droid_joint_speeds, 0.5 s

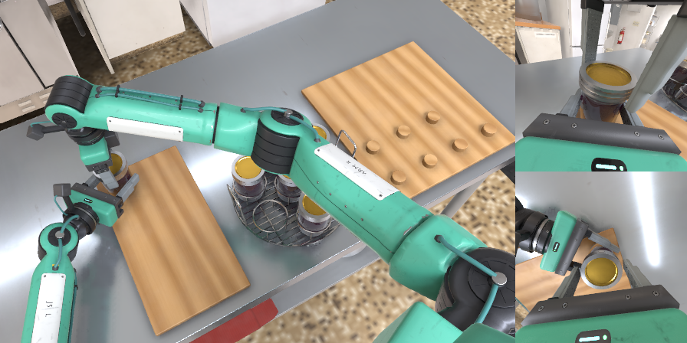R joints 78 13 -64 55 66 -101 158, 765 -111 111, 0 1 -100, 86 -50 0, 82. L joints 57 10 -64 60 -63 31 -69, 768 -122 55, 33 -91 -24, -94 -34 0, 65. Torso joints 665. Base. Camera 194 31 882, 35 -38 -86, -75 -66 -2

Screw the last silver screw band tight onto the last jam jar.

[0.04, 0.01, -0.08, -0.02, 0.09, 0.02, -1.75, 0.25, 0.00, 0.00, 0.00, 0.00, 0.00, 0.00, 0.00, 0.54, 0.000, 0.000, 0.000, 0.000]
